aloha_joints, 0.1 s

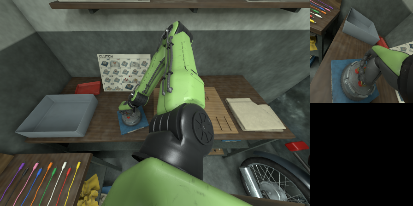R joints -52 109 130 -36 105, 381 -315 95, 0 0 -100, 100 9 0, 0, tips 16 35 106, 20 56 109, 7 44 71, -10 41 64. Torso joints 772. Base. Head -66 52. Camera 80 -68 670, 25 -56 -79, -91 -41 0
[-0.912, 1.906, 2.267, -0.636, 1.839, 0.00, 0.016, 0.035, 0.106, 0.020, 0.056, 0.109, 0.007, 0.044, 0.071, -0.010, 0.041, 0.064, 0.772, 0.000, 0.000, 0.000, -1.153, 0.909]

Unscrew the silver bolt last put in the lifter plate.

[-0.914, 1.906, 2.265, -0.635, 1.840, 0.02, 0.015, 0.034, 0.105, 0.022, 0.059, 0.108, 0.006, 0.044, 0.070, -0.010, 0.041, 0.063, 0.772, 0.000, 0.000, 0.000, -1.152, 0.909]
